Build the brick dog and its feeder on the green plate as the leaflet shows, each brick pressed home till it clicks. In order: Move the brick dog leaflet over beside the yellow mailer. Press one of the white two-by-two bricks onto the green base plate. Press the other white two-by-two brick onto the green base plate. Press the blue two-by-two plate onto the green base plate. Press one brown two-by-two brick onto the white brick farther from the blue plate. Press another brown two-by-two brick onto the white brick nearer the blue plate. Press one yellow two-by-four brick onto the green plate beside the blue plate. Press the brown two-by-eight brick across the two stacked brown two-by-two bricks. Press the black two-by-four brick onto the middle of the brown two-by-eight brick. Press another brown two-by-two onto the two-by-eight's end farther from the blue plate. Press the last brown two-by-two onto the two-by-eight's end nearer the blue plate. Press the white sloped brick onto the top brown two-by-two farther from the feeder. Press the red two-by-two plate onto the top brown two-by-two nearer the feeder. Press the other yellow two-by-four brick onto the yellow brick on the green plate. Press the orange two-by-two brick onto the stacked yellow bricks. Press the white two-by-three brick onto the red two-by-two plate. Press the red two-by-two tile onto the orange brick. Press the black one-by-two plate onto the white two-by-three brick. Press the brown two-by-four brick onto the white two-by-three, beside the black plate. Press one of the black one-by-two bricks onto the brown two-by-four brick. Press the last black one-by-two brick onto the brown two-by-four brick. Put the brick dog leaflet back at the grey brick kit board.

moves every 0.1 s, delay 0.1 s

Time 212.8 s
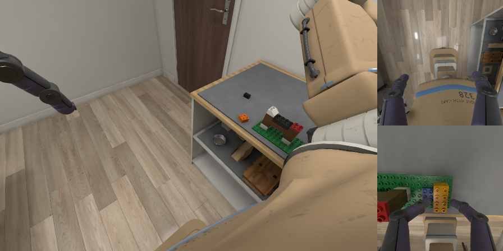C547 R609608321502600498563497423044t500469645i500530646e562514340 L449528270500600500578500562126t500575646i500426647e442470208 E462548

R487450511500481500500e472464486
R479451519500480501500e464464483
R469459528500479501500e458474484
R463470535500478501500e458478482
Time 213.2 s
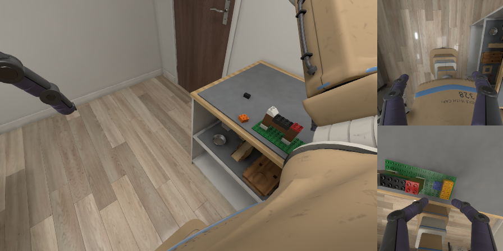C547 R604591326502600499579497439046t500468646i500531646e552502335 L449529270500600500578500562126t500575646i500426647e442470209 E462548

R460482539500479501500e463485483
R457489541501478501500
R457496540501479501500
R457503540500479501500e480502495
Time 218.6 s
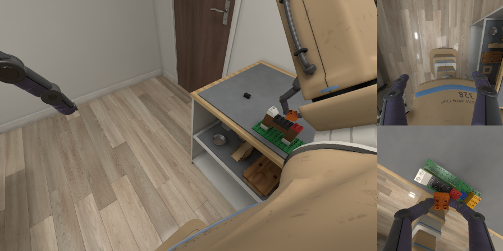C547 R591590339500600501590501456024t500482645i500523646e544497331 L450529270500600500578500562126t500575646i500426647e443470209 E462548

R543503457499520499500e543500503
R540509459499520499500
R527524472499519499500
R513536486499516499500
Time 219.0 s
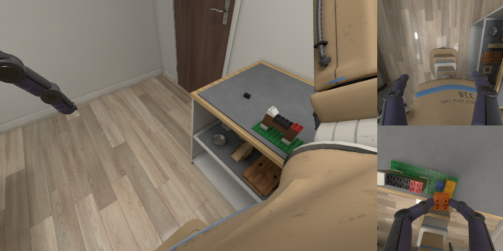C547 R606593324500600501575501434024t500482645i500523646e559497332 L449529270500600500578500562126t500575646i500426647e442470209 E462548

R504531495500511499500
R500521497500506499500
R499509498
hold
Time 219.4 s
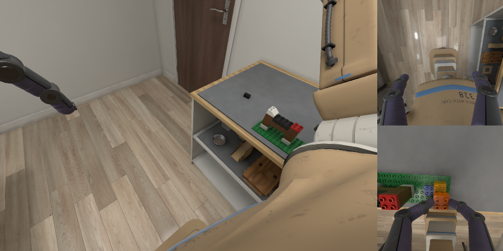C548 R610606320500600500563500422024t500482645i500523646e567505335 L449529270500600500578500562126t500575646i500426647e442470209 E462548

hold
hold
R499499501
R498500502499500500500
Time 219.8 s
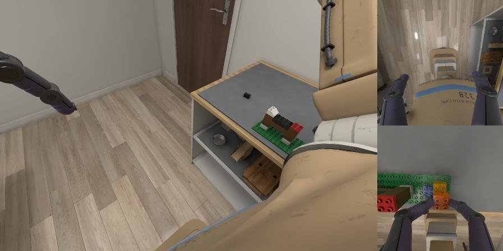C547 R610607320501600500563499422024t500482645i500523646e567505335 L449529270500600500578500562126t500575646i500426647e442470209 E462548

R499501501
R500501499
R500501499
R500501499
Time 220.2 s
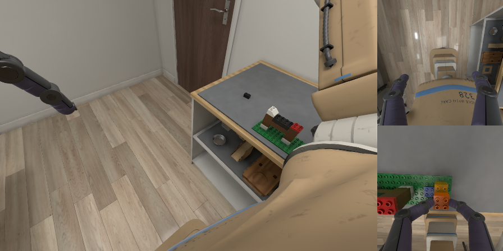C547 R609608321501600499563499422024t500482645i500523646e566506336 L449529270500600500578500562126t500575646i500426647e442470209 E462548

R499502498
R499502498
R500500499
hold
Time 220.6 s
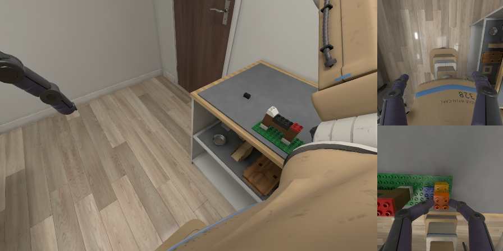C547 R609609321501600499563498422024t500482645i500523646e567507336 L449529270500600500578500562126t500575646i500426647e442470209 E462548

hold
R500503499
R500507499
R500509499
R500509499
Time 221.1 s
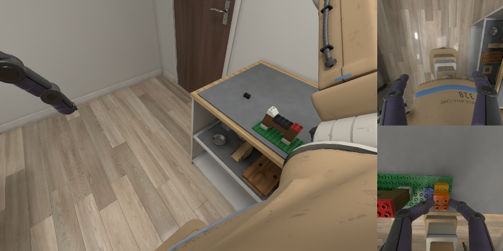C547 R609610321501600499563498422024t500482645i500523645e567507337 L449529270500600500578500562126t500575646i500426647e443470209 E462548

R500509499
R500508499500500500500
R500503498
R500499498
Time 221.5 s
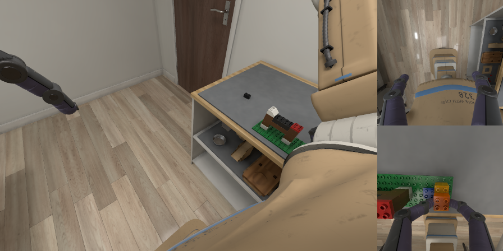C547 R610610322501600499563498422024t500482644i500523645e568508337 L450529270500600500578500562126t500575646i500426647e443470210 E462548

R500498499
hold
hold
hold
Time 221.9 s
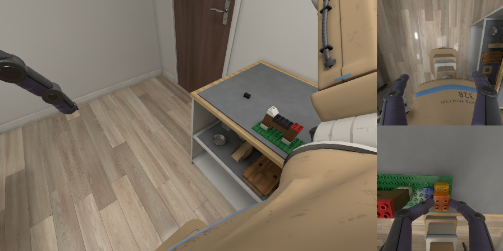C547 R609610321501600499563498422024t500482645i500523645e567507337 L450529270500600500578500562126t500575646i500426647e443470209 E462548

Rt500524488i500463482
R500498498t500509497i500486496
Rt500499500i500501500
R500496499t500497500i500503500
R500489499t500496500i500504500
R501483501t500489500i500508500
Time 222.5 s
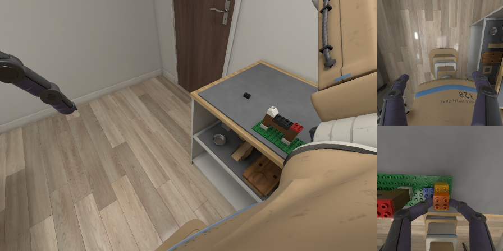C547 R609609321501600499563498422029t500479645i500525646e567507336 L449529270500600500578500562126t500575646i500426647e442470209 E462548

R511484512501503500500t500490501
R523489525500507500500i500504501
R533497537500510500500e523502495
R536503542501511500500e531505493
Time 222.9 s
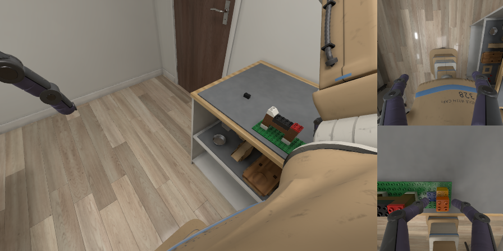C547 R616604329501600498557498418047t500469646i500532646e571505335 L449529270500600500578500562126t500575646i500426647e443470209 E462548

R538506544501511500500
R538507544501512500500
R537507543502511499500
R537508544502511499500
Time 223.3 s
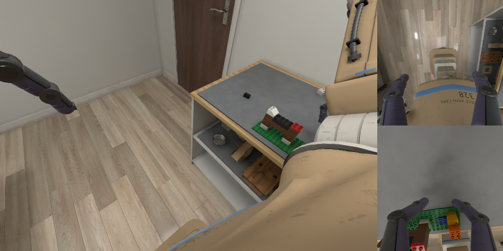C547 R632607348499600498543499410047t500468646i500532647e587511330 L449528270500600500578500562126t500575646i500426647e442470208 E462548

R534508540502510499500
R530507534502509499500
R521505524502507499500
R513502515501504499500
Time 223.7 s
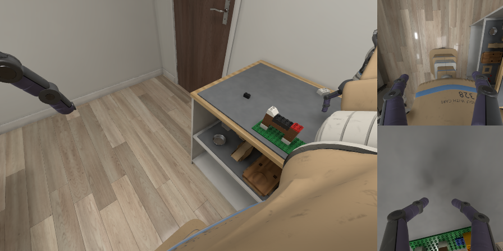C548 R645611365500600499530499404047t500468646i500532647e603527323 L449528270500600500578500562126t500575646i500426647e442470208 E462548

R506500507501502500500
hold
hold
hold
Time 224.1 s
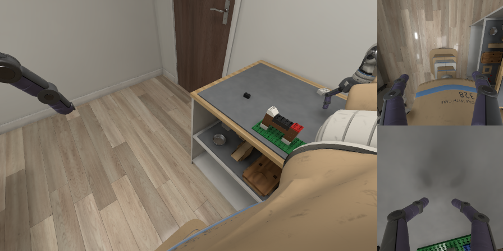C548 R648611368499600500527500404047t500468646i500532647e606532322 L449528270500600500578500562126t500575646i500426647e442470208 E462548

R500498497
hold
B501497500
B505489500
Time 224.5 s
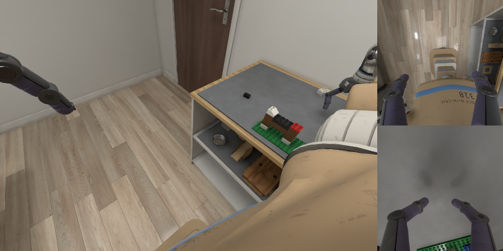C547 R648611368500600500527500404047t500468646i500532647e606532322 L449528270500600500578500562126t500575646i500426647e442470208 E462548

B511477500
B517465499
B521455499
B525448499
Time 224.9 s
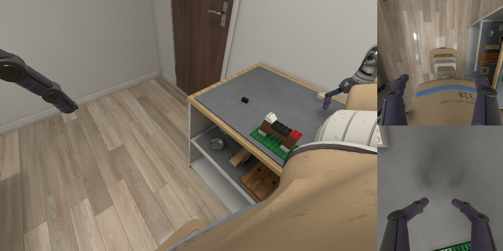C547 R648611369500600500527500404047t500468646i500532647e605533321 L450529270500600500578500562126t500575646i500426647e442470207 E462548

B526444499
B526444499
B525446499
B523452499
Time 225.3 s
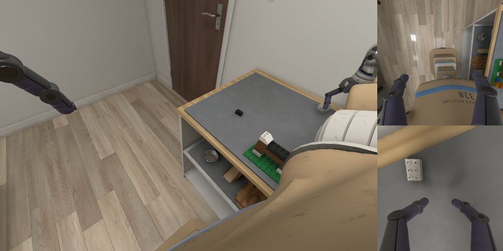C548 R648612368500600500527500404047t500468646i500532647e604533319 L449528270500600500578500562126t500575646i500426647e441470205 E462548

B519460499
B514470499
B508482499
R498496495
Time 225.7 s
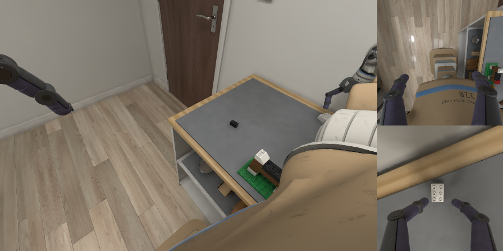C548 R648612368500600500527500404047t500468646i500532647e605532320 L449528269500600500578500562126t500575646i500426647e440469206 E462548

hold
hold
hold
hold
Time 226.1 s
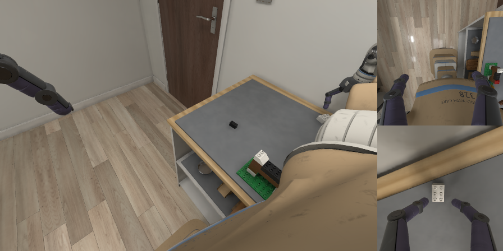C547 R648611368500600500527500404047t500468646i500532647e606532323 L449528269500600500578500562126t500575646i500426647e442470208 E462548

hold
hold
hold
R496500498500499500500
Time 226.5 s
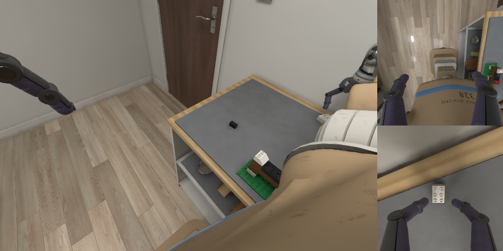C548 R648611368500600500527500404047t500468646i500532647e606532322 L449528270500600500578500562126t500575646i500426647e442470208 E462548

R494505500
R495513500500498500500
R497518499
R499515497
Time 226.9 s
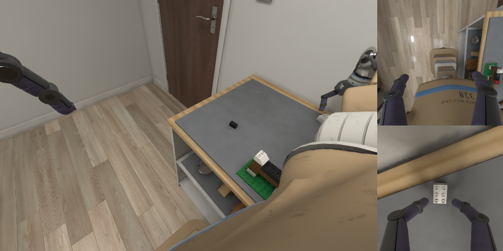C548 R647616369500600500529500404047t500468646i500532647e605534323 L449528270500600500578500562126t500575646i500426647e442470208 E462548

R499509496
R499503497
hold
hold
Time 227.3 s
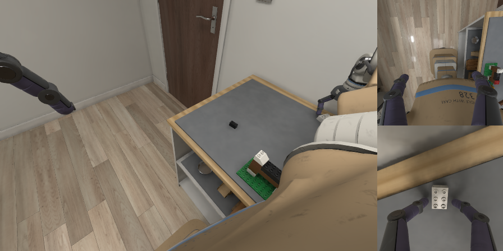C547 R646620369500600500529500404047t500468646i500532647e605536323 L449528270500600500578500562126t500575646i500426647e442470208 E462548

hold
hold
hold
R498497497
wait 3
Rt500505500i500495500
hold
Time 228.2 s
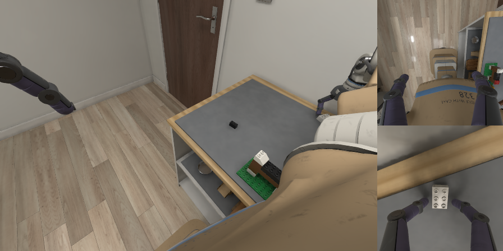C548 R646620369500600500529500404047t500468646i500532647e605536324 L449528270500600500578500562126t500575646i500426647e442470208 E462548

Rt500505500i500495500
Rt500505500i500495500
Rt500505500i500495500
Rt500505500i500495500
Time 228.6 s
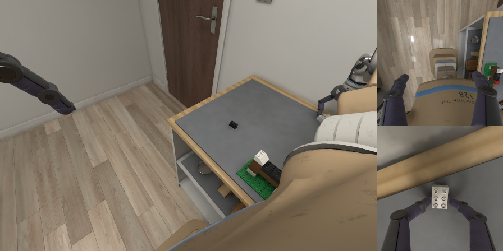C548 R646620369500600500529500404035t500474646i500526647e605536324 L449528270500600500578500562126t500575646i500426647e442470208 E462548

Rt500505500i500495500
Rt500501500i500498500
Rt500513495i500480492
Rt500525488i500463481
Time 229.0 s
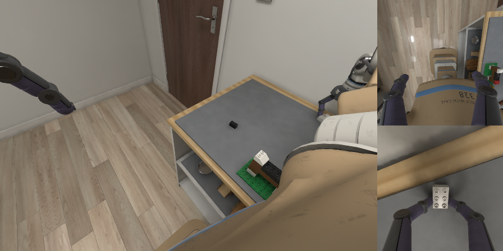C547 R646620369500600500529500404027t500478646i500522647e605536324 L449528270500600500578500562126t500575646i500426647e442470208 E462548

R499498498t500533482i500453470
hold
R498493497t500532483
R498486497500501500500
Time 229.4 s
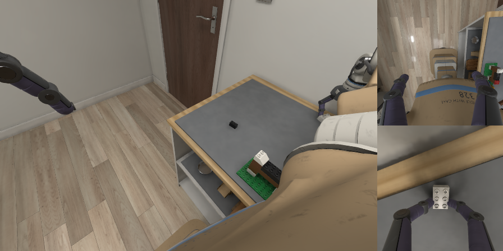C548 R646620369500600500529500404024t500480645i500521646e605536323 L449528270500600500578500562126t500575646i500426647e442470208 E462548

R493476497500505500500
R486466496500510500500
R475462496500514500500
R462466494500517500500
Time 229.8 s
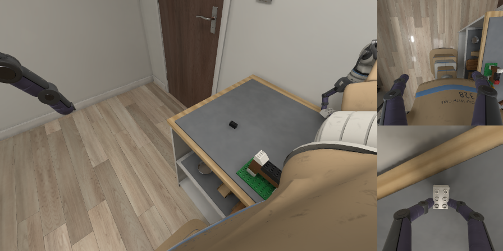C548 R642609369500600500519500402024t500480645i500521646e602527325 L449528270500600500578500562126t500575646i500426647e442470208 E462548

R452473493500519500500
R446481493499519500500
R443488493499519501500
R444493493499518501500
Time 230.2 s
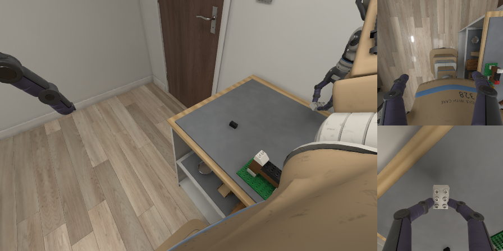C548 R619599366501600501488501401024t500480645i500521646e578503331 L449528270500600500578500562126t500575646i500426647e442470208 E462548

R443496493499518501500
R444498493499518501500
R445499494500518501500e466484495
R451500494500516501500e472487494
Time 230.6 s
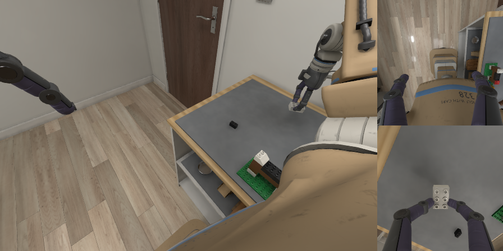C548 R598599364500600500465500406024t500480645i500521646e564497331 L449528270500600500578500562126t500575646i500426647e443470208 E462548

R462501495500512500500e479492496
R475500497499508500500e486497498
R485499498499505501500
R494499498500502501500
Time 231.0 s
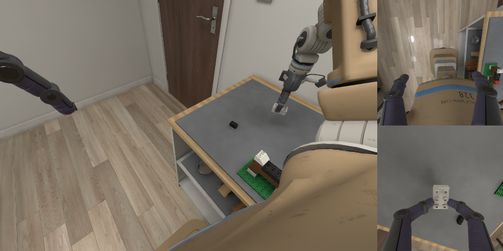C547 R584599363500600500449500414024t500480645i500521646e553492328 L450528270500600500578500562126t500575646i500426647e443470208 E462548

hold
hold
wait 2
R500499499
R501499500
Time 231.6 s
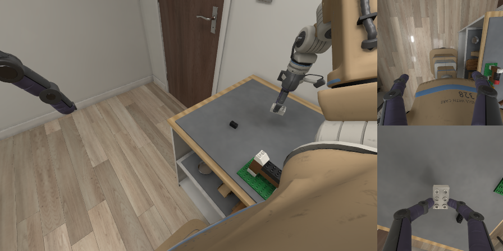C547 R583599363500600500449500414024t500480645i500521646e553492328 L450528270500600500578500562126t500575646i500426647e443470208 E462548

hold
hold
hold
B498501500
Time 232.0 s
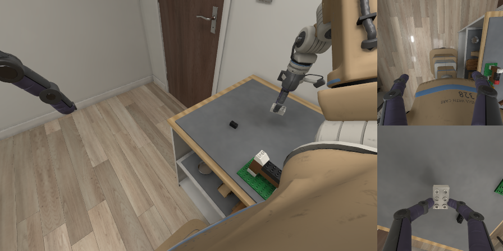C548 R584599363500600500449500414024t500480645i500521646e554492328 L450528270500600500578500562126t500575646i500426647e443470208 E462548

B490505500
B480511500
B469517500
B460522500
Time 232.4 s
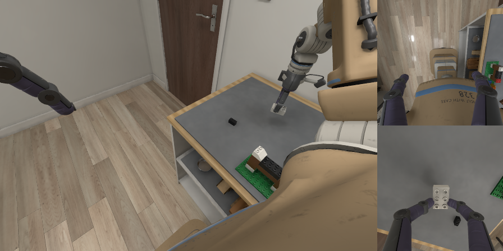C548 R584600362500600500449500414024t500480645i500521646e553492328 L450528269500600500578500562126t500575646i500426647e442469208 E462548

B452526500
B447528500
B443531500
B443531500
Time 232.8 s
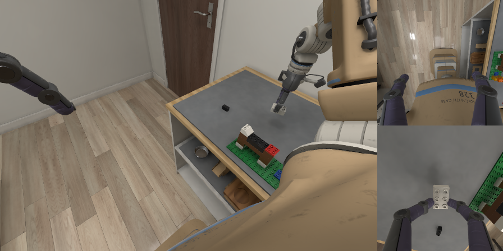C548 R584599363500600500449500414024t500480645i500521646e553492331 L450528269500600500578500562126t500575646i500426647e442470211 E462548

B443531500
B446530500
B451527499
B458523499
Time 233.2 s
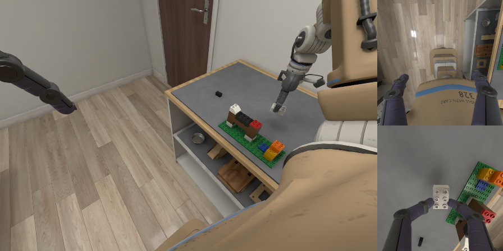C547 R583599363500600500449500414024t500480645i500521646e554492329 L449528270500600500578500562126t500575646i500426647e443470209 E462548

B468517500
B477512500
B488507500
hold
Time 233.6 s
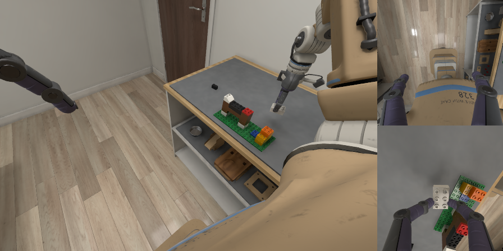C547 R583599364500600500449500414024t500480645i500521646e553493330 L450528270500600500578500562126t500575646i500426647e443470211 E462548

hold
hold
hold
hold
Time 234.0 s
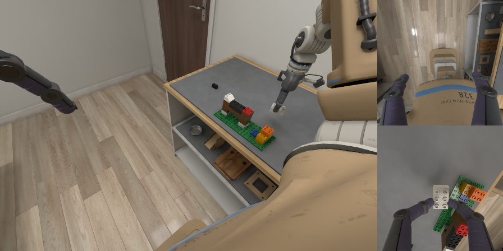C548 R584600363500600500449500414024t500480645i500521646e554492328 L450528270500600500578500562126t500575646i500426647e443470208 E462548

hold
hold
R499498499
R494497500500502500500
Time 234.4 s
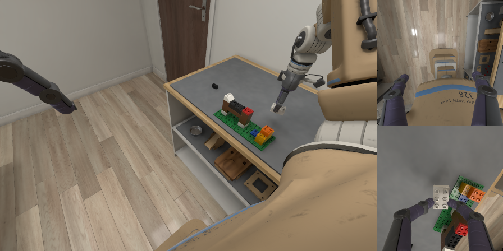C547 R584599363500600500449500414024t500480645i500521646e554492328 L450528270500600500578500562126t500575646i500426647e443470208 E462548

R487495501500505500500
R478492503500508500500
R469489503500511500500
R462487500500514500500
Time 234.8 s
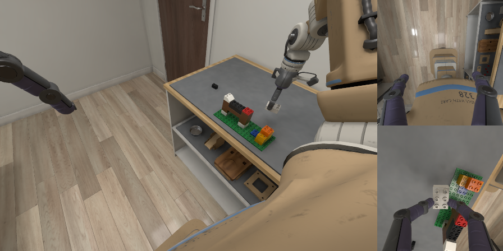C548 R577597364500600500442500419024t500480645i500521646e551491327 L449528270500600500578500562126t500575646i500426647e443470208 E462548

R460488495499516500500
R463490490499514501500
R469494488500512501500
R480500490500508501500
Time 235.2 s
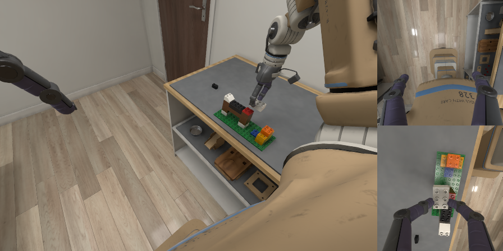C547 R559593362500600499425500434024t500480645i500521646e540486320 L450528270500600500578500562126t500575646i500426647e443470208 E462548

R490505495500505501500
R496504498
hold
hold
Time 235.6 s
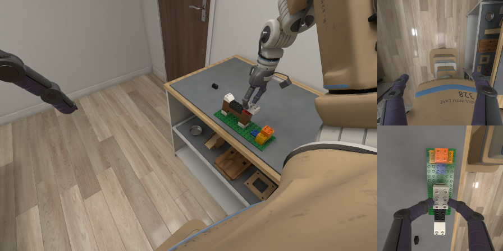C548 R556595361499600499422499438024t500480645i500521646e539486320 L450528270500600500578500562126t500575646i500426647e443470208 E462548

R500498498
hold
R500500498500500499500
R500501498
